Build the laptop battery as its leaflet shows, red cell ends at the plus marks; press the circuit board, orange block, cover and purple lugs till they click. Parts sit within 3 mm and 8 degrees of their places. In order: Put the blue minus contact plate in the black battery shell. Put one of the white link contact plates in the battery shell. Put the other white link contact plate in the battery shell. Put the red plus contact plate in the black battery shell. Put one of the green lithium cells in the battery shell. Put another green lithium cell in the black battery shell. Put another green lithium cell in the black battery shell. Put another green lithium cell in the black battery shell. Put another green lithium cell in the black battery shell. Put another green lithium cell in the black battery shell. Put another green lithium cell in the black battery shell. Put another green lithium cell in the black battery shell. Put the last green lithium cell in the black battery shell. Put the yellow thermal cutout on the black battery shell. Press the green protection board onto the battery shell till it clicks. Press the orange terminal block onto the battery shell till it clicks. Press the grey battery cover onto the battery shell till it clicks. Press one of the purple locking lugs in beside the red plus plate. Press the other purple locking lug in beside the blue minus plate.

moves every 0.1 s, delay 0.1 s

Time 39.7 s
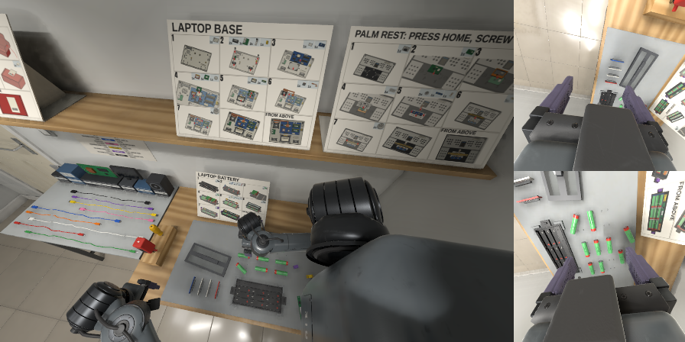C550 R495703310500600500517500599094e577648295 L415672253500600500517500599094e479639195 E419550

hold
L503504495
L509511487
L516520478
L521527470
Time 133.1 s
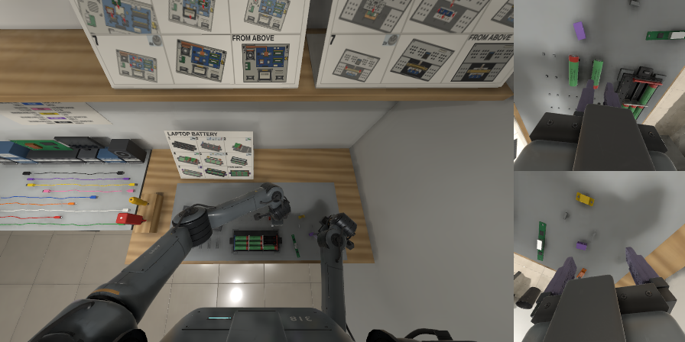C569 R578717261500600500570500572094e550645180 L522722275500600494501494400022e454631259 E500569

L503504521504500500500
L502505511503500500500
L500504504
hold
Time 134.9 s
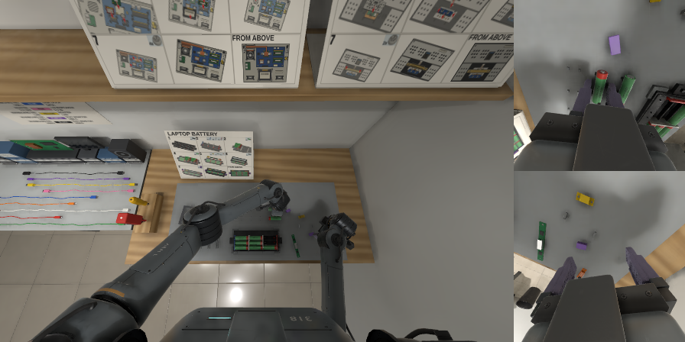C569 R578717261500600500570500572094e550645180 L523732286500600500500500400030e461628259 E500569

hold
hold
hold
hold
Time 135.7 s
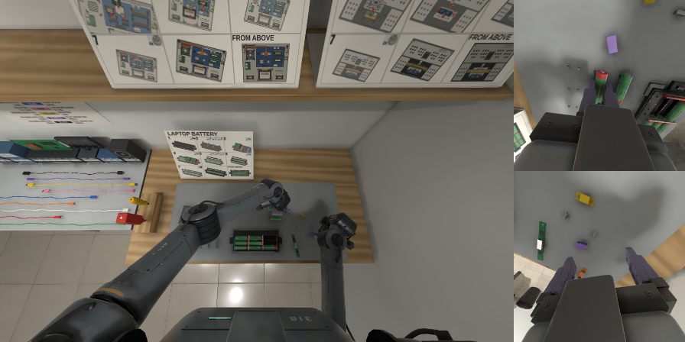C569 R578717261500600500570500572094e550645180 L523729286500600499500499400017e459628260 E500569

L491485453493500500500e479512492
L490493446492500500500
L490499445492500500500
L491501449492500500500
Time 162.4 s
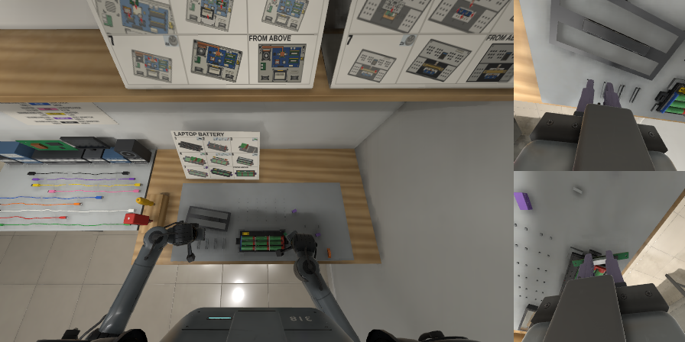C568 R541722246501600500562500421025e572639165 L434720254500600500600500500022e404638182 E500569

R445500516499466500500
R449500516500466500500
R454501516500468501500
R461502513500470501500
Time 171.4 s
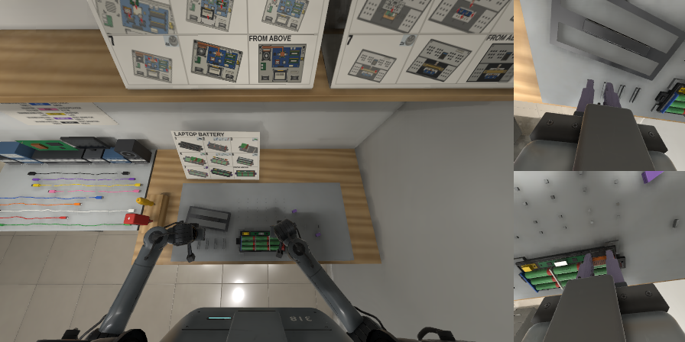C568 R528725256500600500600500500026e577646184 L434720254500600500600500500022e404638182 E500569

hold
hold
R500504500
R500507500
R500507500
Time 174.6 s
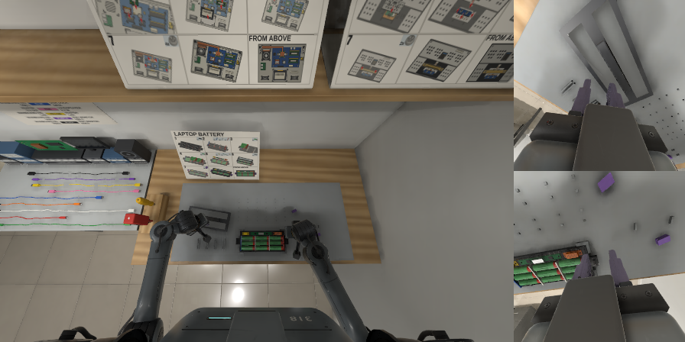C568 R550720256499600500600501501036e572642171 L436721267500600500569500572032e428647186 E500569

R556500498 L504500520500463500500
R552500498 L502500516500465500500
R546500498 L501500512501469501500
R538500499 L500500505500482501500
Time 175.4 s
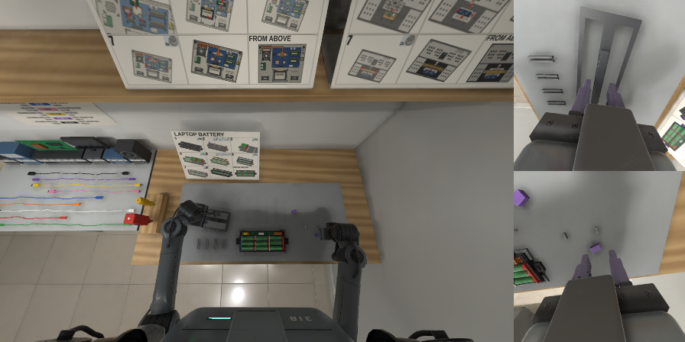C568 R582720254499600500600501501036e553642172 L438721274500600500517500598032e435648189 E500569

hold
hold
hold
L499511500
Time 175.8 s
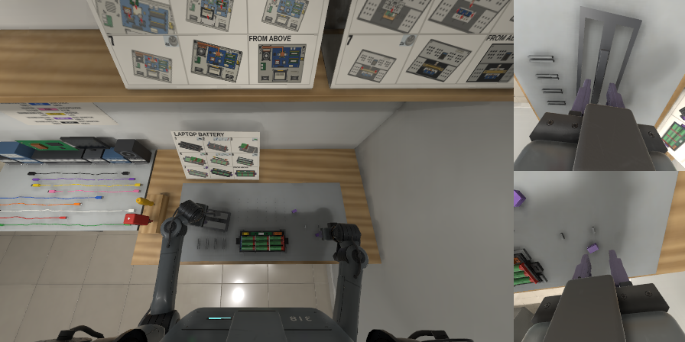C568 R583720254500600500600500501036e552643173 L438721274500600500517500599032e435648189 E500569

L499522501500499500500e477499507
L499521500
L499514500
R501500500 L501508500
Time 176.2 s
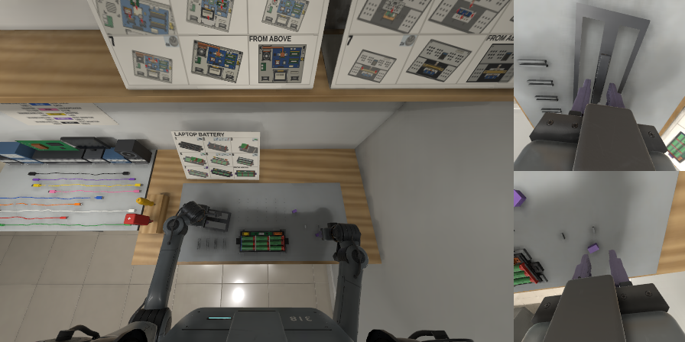C568 R583720254500600500600500501036e553643173 L437728274500600500516500599032e428648191 E500569

hold
hold
hold
L500500499500500500468
hold
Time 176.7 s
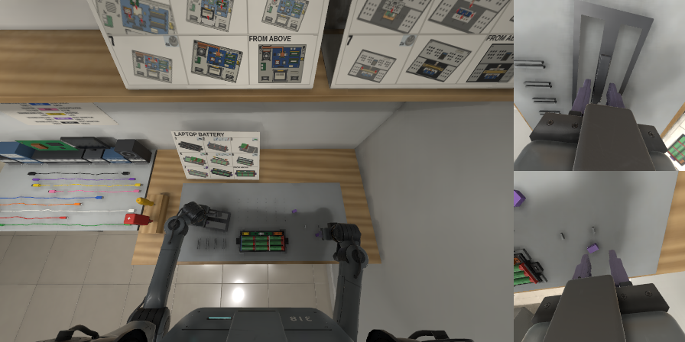C568 R583720254500600500600500501036e553643173 L437730274500600500516500599032e427648192 E500569

L500500500
hold
hold
hold
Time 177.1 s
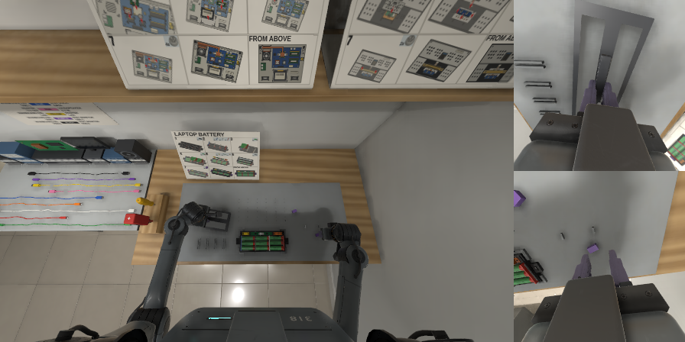C568 R583720254500600500600500501036e553643173 L437730274500600500516500599015e427648191 E500569

L500498500
L503487499
L509477497500499500500
L526477490500498500500
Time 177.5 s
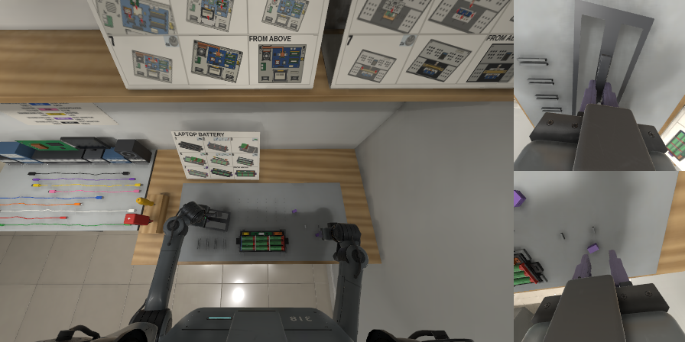C568 R583720254500600500600500501036e553643173 L438726274500600500516500599015e428648191 E500569

L543483483500497500500
L554491479500497500500
L557497478500497500500
L557499479500497500500
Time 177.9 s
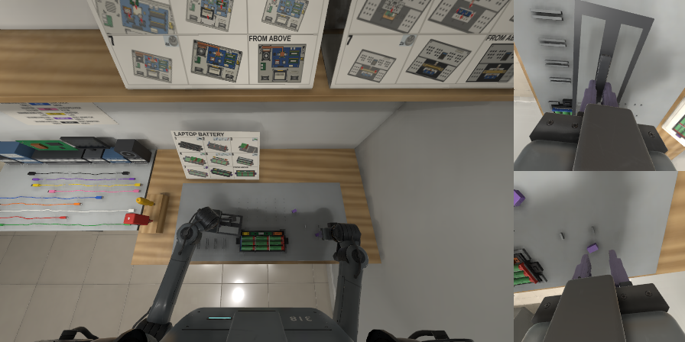C568 R583720254500600500600500501036e553643173 L461720265500600500511500599015e427646185 E500569

L558500478500497500500
L559500478500497499500
L558500478500497499500
L555500479500497500500
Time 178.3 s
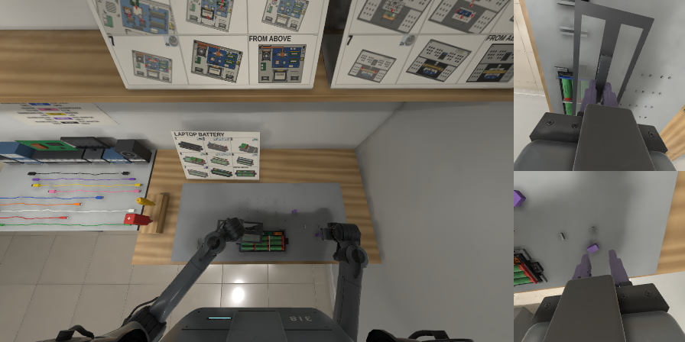C568 R583720254500600500600500501036e553643173 L487720255500600500506500600015e424648193 E500569

L550500480500497500500
L543501483500497499500
L533502487500497499500
L521504492
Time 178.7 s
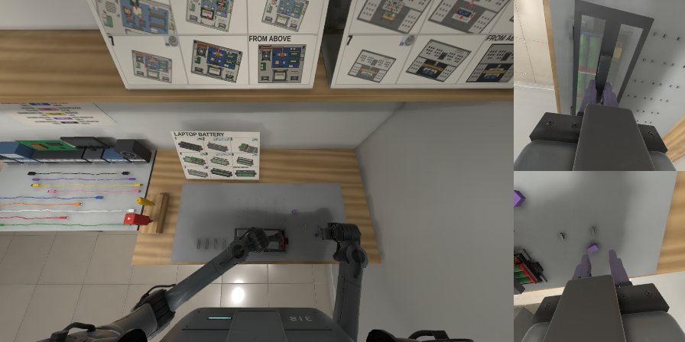C568 R584720254500600500600500501036e553643173 L504720248500600500502500600015e428649200 E500569

L511505496499499500500
L505503498
hold
hold
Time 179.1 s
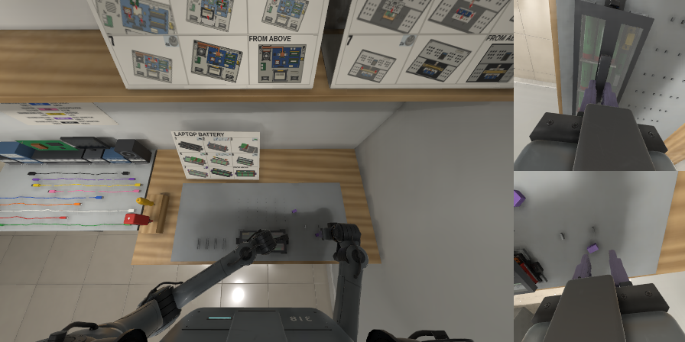C568 R583720254500600500600500501036e553643173 L509722246500600499500501600015e432650202 E500569

L499500501
hold
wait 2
L500502500
L500506500501499500500
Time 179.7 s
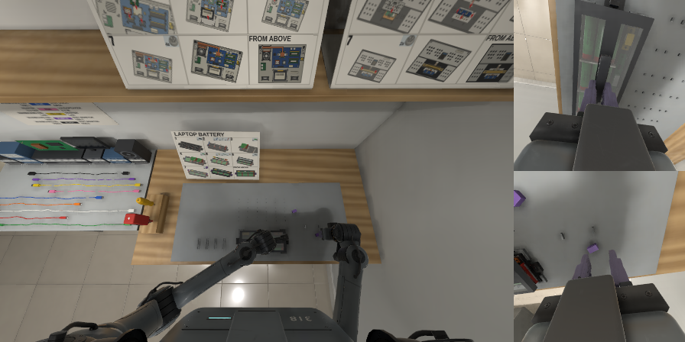C568 R583720254500600500600500501036e553643173 L508722246500600500500500600015e432650202 E500569

L500508500
L499509500500500500500
L500508499
L501506499
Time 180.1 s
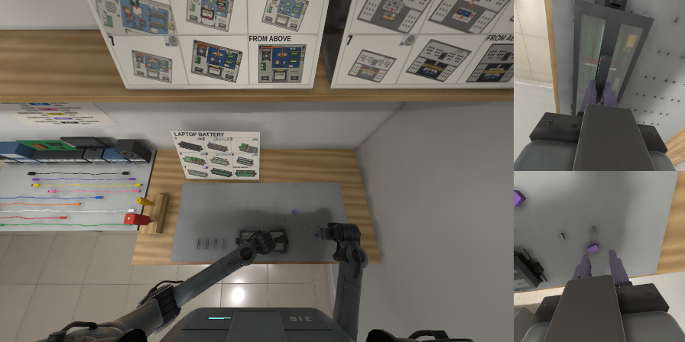C568 R583720254500600500600500501036e553643173 L508726247500600500499500600015e432650203 E500569

L501505500e504500496
L501505500
L501506500
L501507500
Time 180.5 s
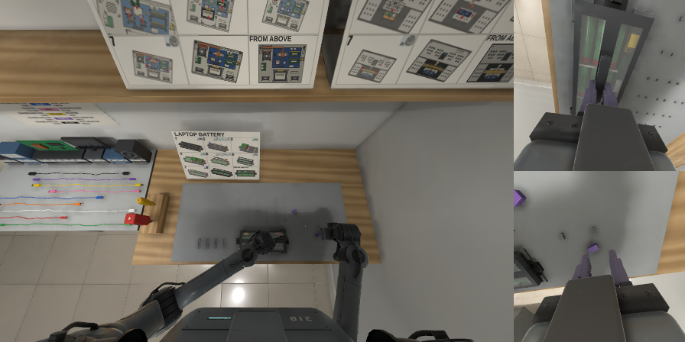C568 R583720254500600500600500501036e553643173 L508727246500600500500500600015e433650202 E500569

L501507500
L501506500
L501503500
L501500500
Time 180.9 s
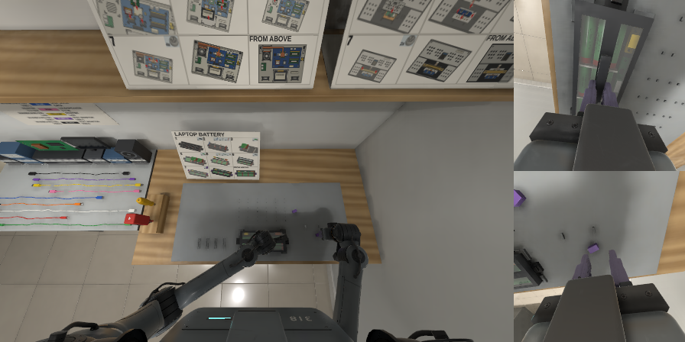C568 R583720254500600500600500501036e553643173 L508727246500600500500500600015e433650202 E500569

L501499500
hold
hold
L501499500500500500510
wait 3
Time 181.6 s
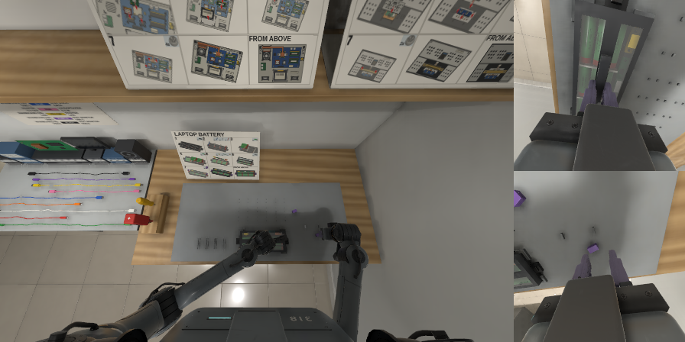C568 R583720254500600500600500501036e553643173 L508727246500600500500500600015e433650202 E500569

hold
hold
R494501505500498500500 L498495501500502500500
R485502514500493500500 L494484501500506500500
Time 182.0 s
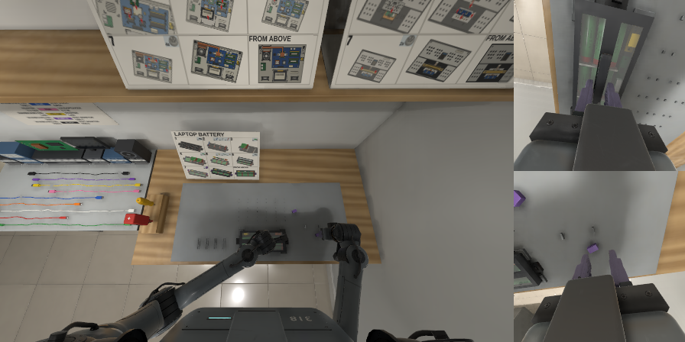C568 R583720254500600500600500501036e553643173 L508726246500600500500500600025e432650202 E500569

R474502525500490500500 L480480502500512500500
R463502534500488500500 L460486504500519500500
R456503539500487500500 L446493505500524500500
R456504539500487500500 L440498506500527500500
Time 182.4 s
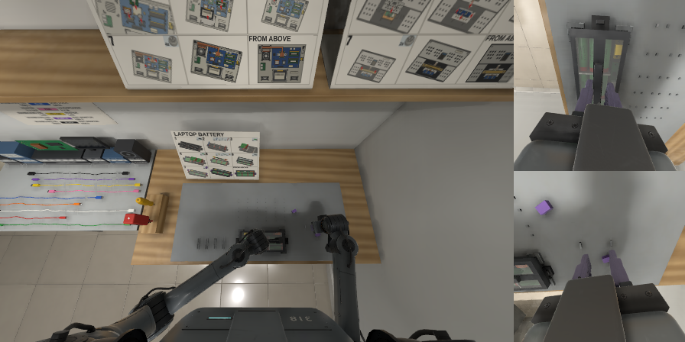C568 R572721264500600500599500515036e561645178 L500720247500600500518500598025e425648197 E500569

R462504535500487500500 L440500506500528501500
R469505528500487500500 L440501505500529501500
R478506520500489501500 L440501505500531500500e497491473
R488508511501493501500 L440501505500532500500
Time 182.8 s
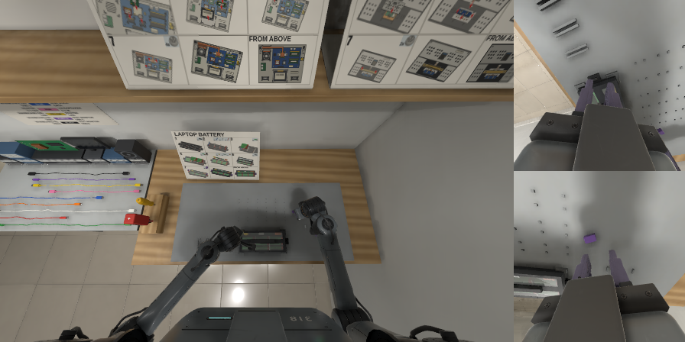C568 R556723279501600499594499534036e568649192 L473719250500600500557500582025e417644183 E500569

R495507505501496500500 L442500506500531501500
R499503501 L446500505499530501500
L453501505499529500500
L461501504500527500500e486499508
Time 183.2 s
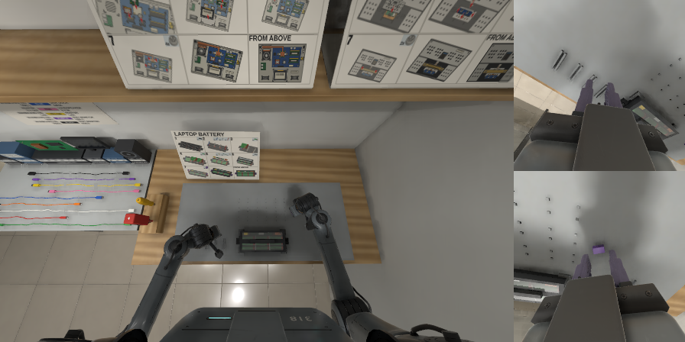C568 R552725282501600500591499541036e569649197 L448719252500600500589500546025e419641176 E500569

L471501503500525501500
L480502502500524501500
L491502501500519500500
hold
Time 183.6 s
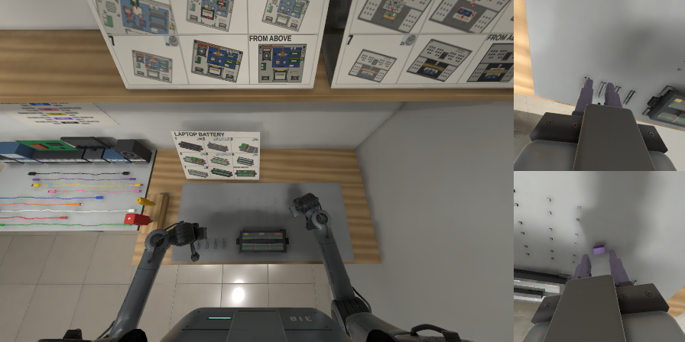C568 R552725282500600500591500541036e569649196 L434720254500600500600500508025e410640179 E500569

hold
hold
hold
R500510500500501501500
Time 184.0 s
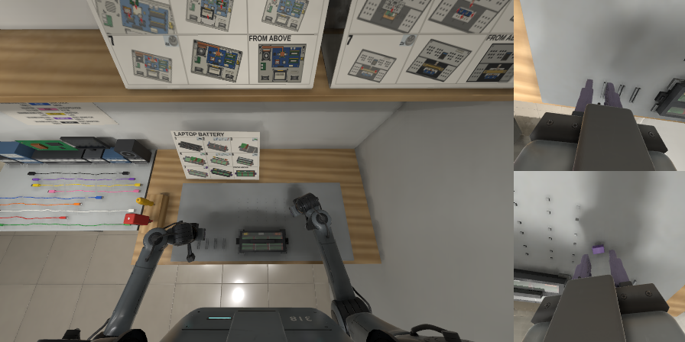C568 R552725282500600500591500541036e569649196 L434720254500600500600500500025e408639180 E500569

R500518499
R500517499500501500500
R500512500
R500506501
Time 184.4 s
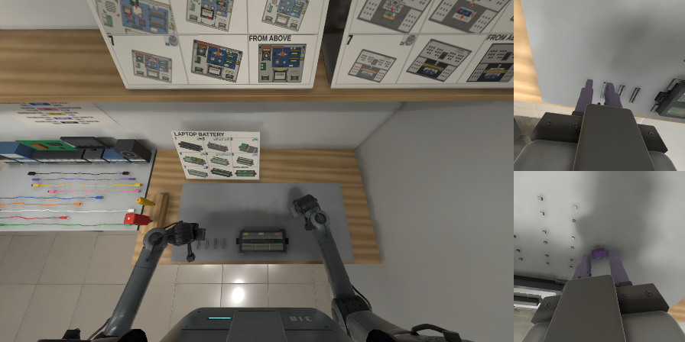C568 R552731282500600500592500540036e569650198 L434720254500600500600500500025e408639180 E500569

hold
hold
R500500500500500500464
hold
hold
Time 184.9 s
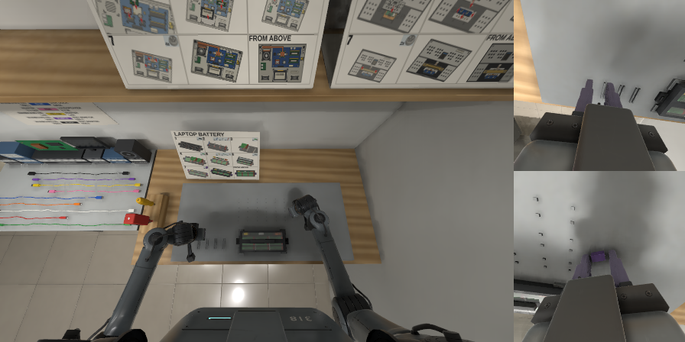C568 R553733282500600500592500539036e570650198 L434720254500600500600500501025e408639180 E500569

hold
hold
hold
R500498499500499500500
R498487496500492500500
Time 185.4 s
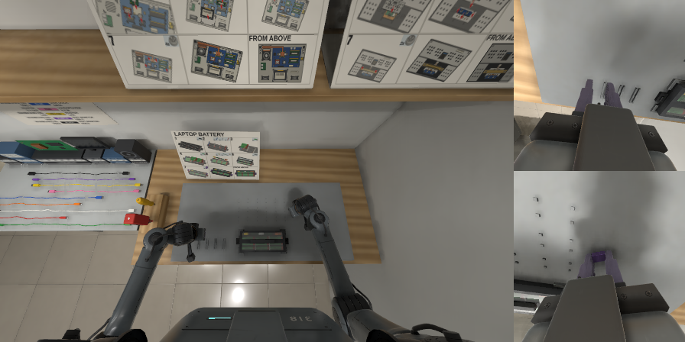C568 R552733282500600500592500539024e570650198 L434720254500600500600500501025e408639180 E500569

R496476490500484500500
R491477471500474500500
R485484452499465500500
R482493443499460500500
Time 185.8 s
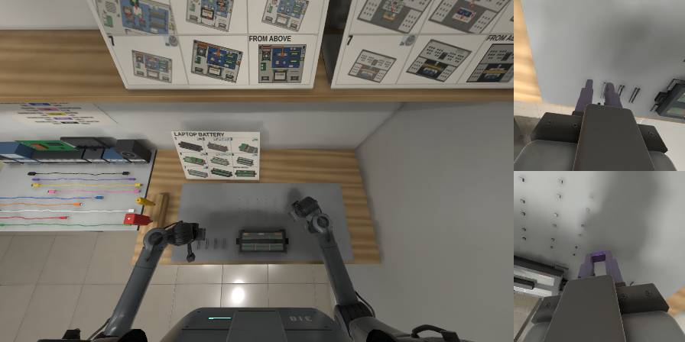C568 R549724273500600501576500565024e573647187 L434720254500600500600500501025e408640180 E500569

R482499445500458500500
R485502453500459500500
R488505462499463500500
R491508476499472501500
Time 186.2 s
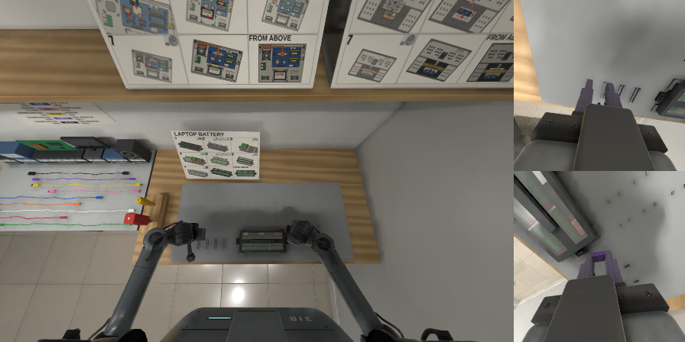C568 R543723253501600501531499595024e587643181 L434720254500600500600500501025e408639180 E500569

R495509488499481501500
R498506495499490500500
R500502498500497500500
hold
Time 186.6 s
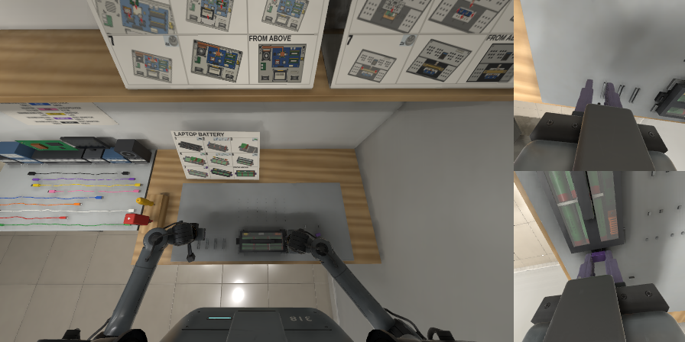C568 R540726247500600500500500600024e595641185 L434720254500600500600500501025e408639180 E500569

hold
hold
hold
R500505500
R500509500
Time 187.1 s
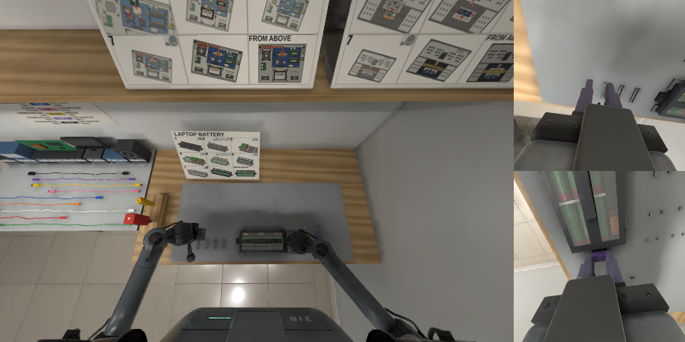C568 R541726246500600500500500600024e595641185 L434720254500600500600500501025e408639180 E500569

R500508501
R500506500
R500505500
R500505500
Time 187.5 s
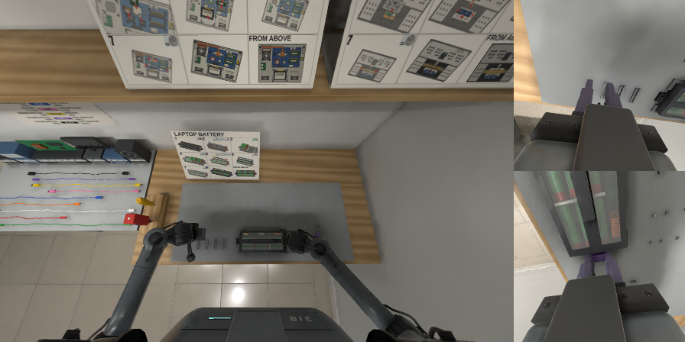C568 R540729246500600500500500600024e597641187 L434720254500600500600500501025e408639180 E500569

R500505500
R500505500
R500506500
R500507500
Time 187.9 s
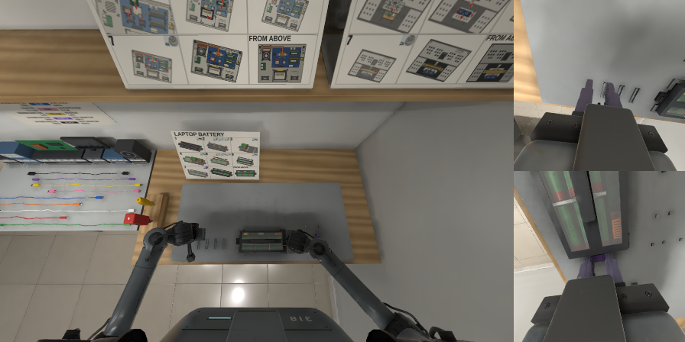C568 R540731246500600500500500600024e597641188 L434720254500600500600500501025e408639180 E500569

hold
L499500500
R500503500
R500500500
R500499500
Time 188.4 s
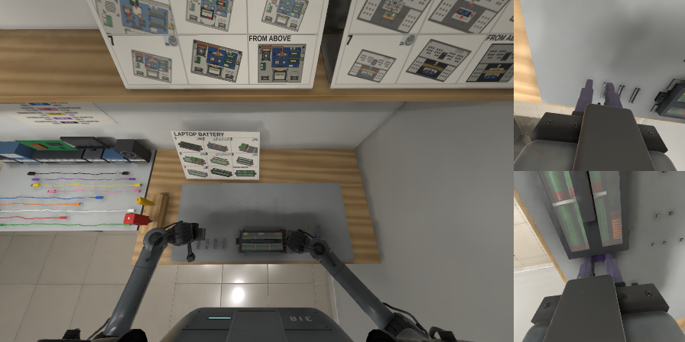C568 R540731246500600500500500600024e597641188 L434720254500600500600500501025e408639180 E500569

hold
hold
R500499500500500500513
hold
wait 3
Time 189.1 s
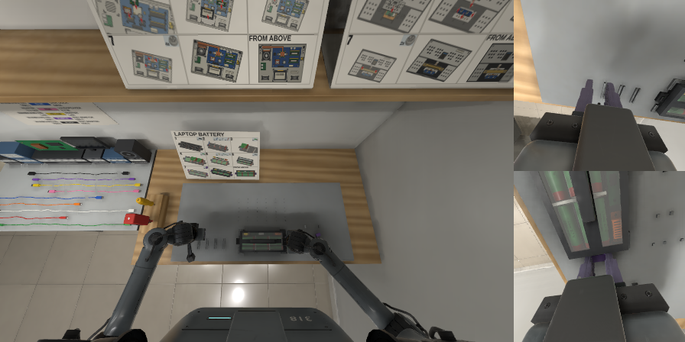C568 R540731246500600500500500600029e597641188 L434720254500600500600500501025e408639180 E500569

hold
R501494500500503500500
R503484501500507500500
R513480502500514500500
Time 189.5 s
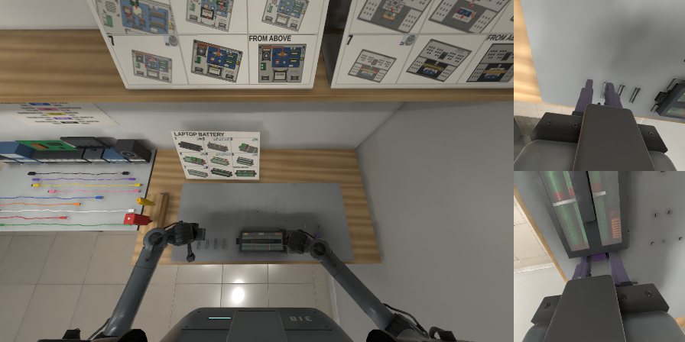C568 R541728247500600500503500600037e595641185 L434720254500600500600500501025e408639180 E500569

R530482505500524500500
R544489507500532500500
R550496508500536500500
R550499508500538499500
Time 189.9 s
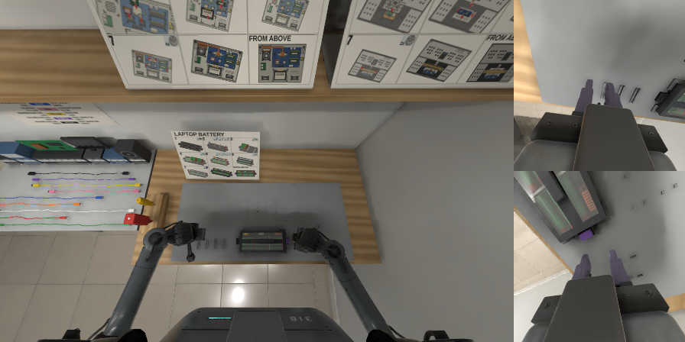C568 R555722249499600500541500591037e583640170 L434720254500600500600500501025e408639180 E500569

R547501508500539499500
R541503507500537499500
R533505506500534500500
R523506504500528500500
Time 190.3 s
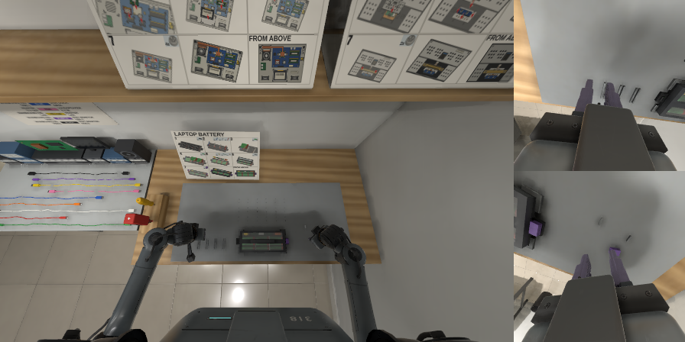C568 R573722251500600500580500559037e570641169 L433720254500600500600500501025e408639180 E500569

R512507503500519499500
R505506502500511499500
hold
hold
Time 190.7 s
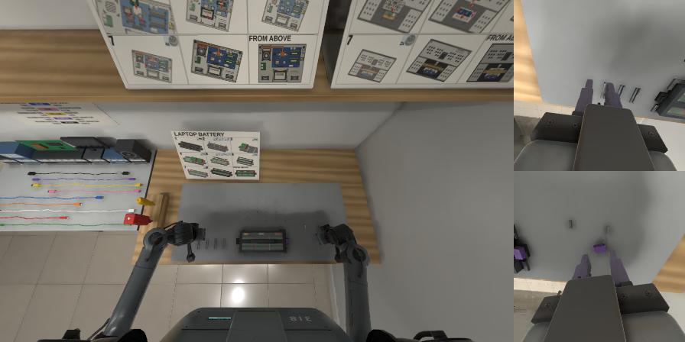C568 R580725252500600500595500531037e565642171 L434720254500600500600500501025e408639180 E500569

hold
hold
R500510501
R500519501
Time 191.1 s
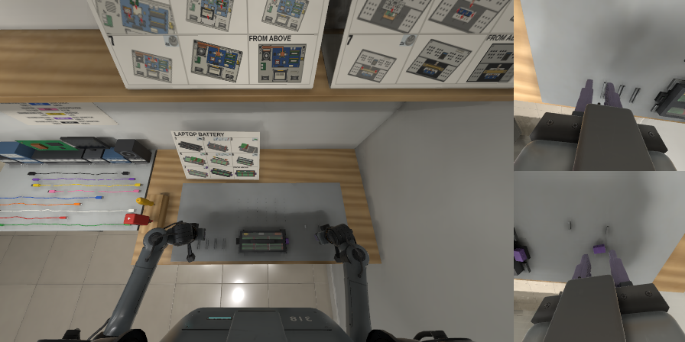C568 R580725252500600500595500531037e565642170 L434720254500600500600500501025e408639180 E500569

R501517500
R501512500
hold
hold
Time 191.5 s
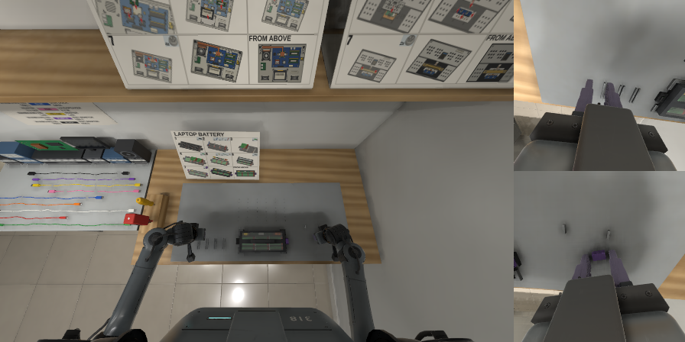C568 R580732253500600500595500531037e571642172 L434720254500600500600500501025e408639180 E500569

R500500500
hold
R500500500500500500464
R500500500
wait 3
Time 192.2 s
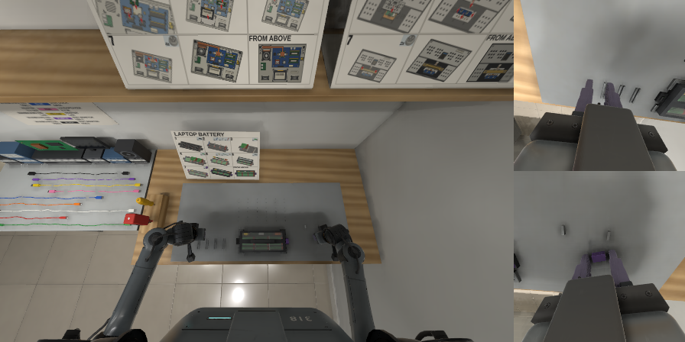C568 R580733253500600500595500531030e571642172 L434720254500600500600500501025e408639180 E500569

hold
R499498500
R498487500500505500500
R493475499500511500500
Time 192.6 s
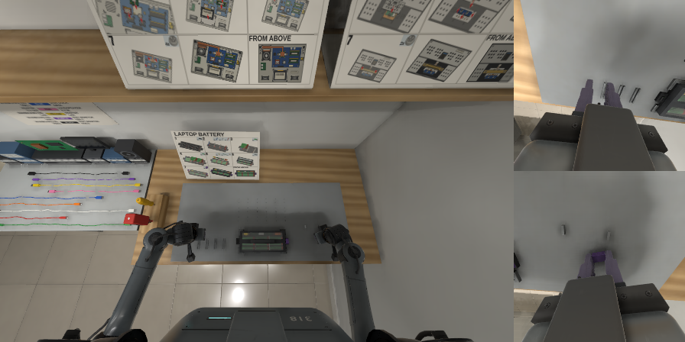C568 R580732253500600500595500531024e571642172 L434720254500600500600500501025e408639180 E500569

R474472498500517500500
R455476498500522500500
R443486498500525500500
R439495496500527500500
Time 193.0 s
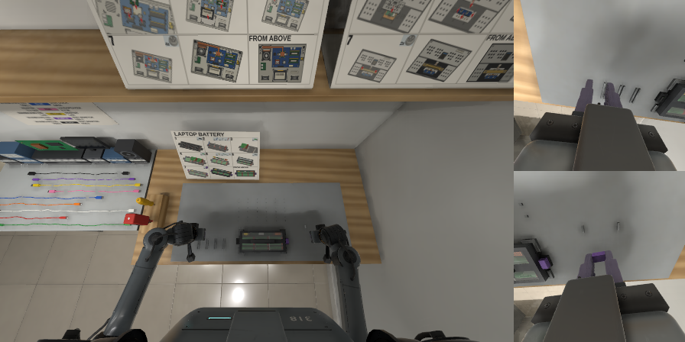C568 R569721252500600500600500507024e565640167 L433720254500600500600500501025e408639180 E500569

R437499495500528500500
R435500496500529501500
R435501496500530501500
R435500495500530501500
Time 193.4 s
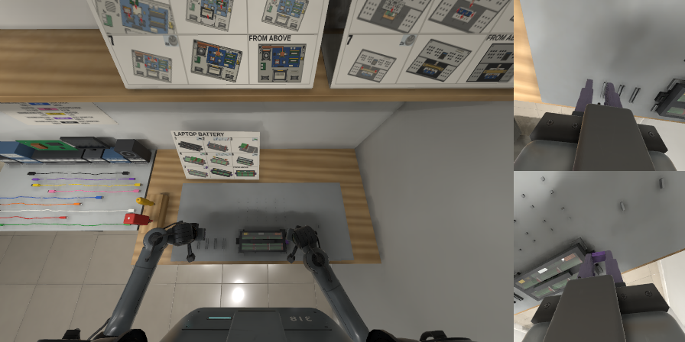C568 R538720250500600500591500459024e581643176 L434720254500600500600500501025e408639180 E500569

R436500495500530501500
R436500495500531501500
R435500495499530500500
R436499496499529500500
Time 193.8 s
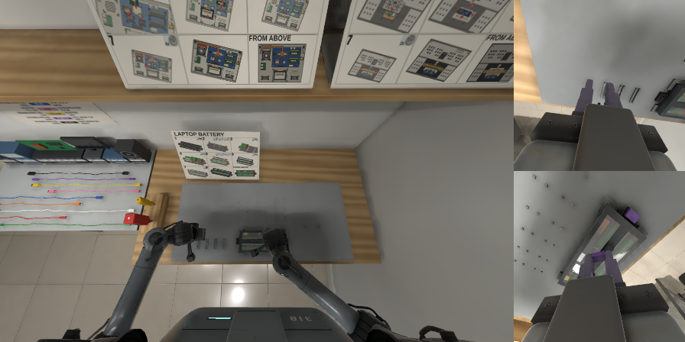C568 R510720248500600500563500422024e573649194 L434720254500600500600500501025e408639180 E500569

R439500497500528501500
R444502496500527501500
R454505496500525500500e457497508
R465508498501523500500
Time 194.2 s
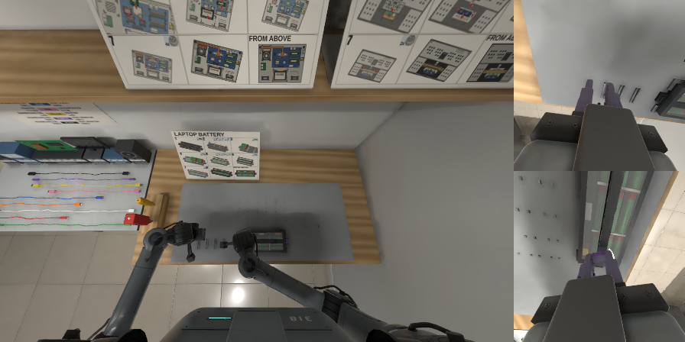C568 R487721247500600500529500404024e556650201 L434720254500600500600500501025e408639180 E500569

R480511499500518500500
R491511498500512500500
R498507500500506500500e496499497
hold
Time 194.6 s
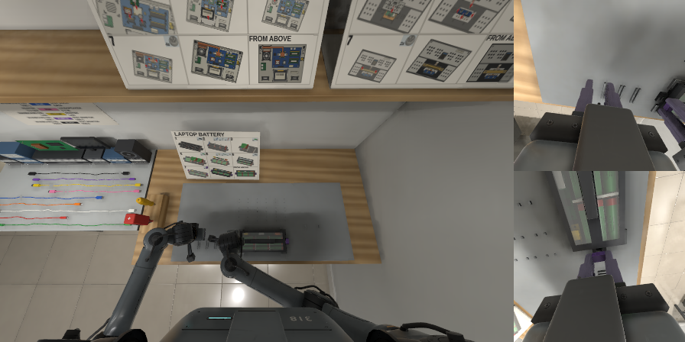C568 R476726246500600500501500400024e544648200 L433720254500600500600500501025e408639180 E500569

hold
hold
hold
hold
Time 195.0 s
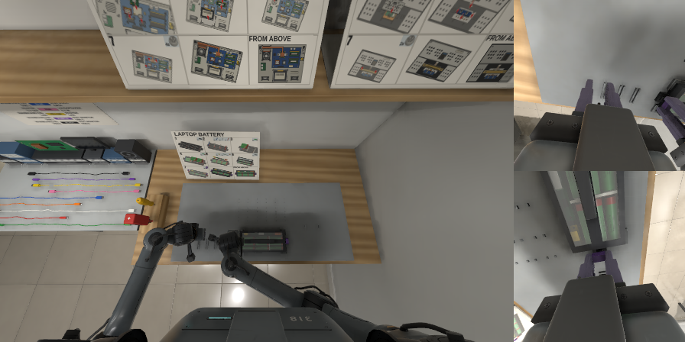C568 R476726246500600500500500400024e544648200 L433720254500600500600500501025e408639180 E500569

R500505500
R500509499e500500497
R500508499e502501499
R500506500e502501499
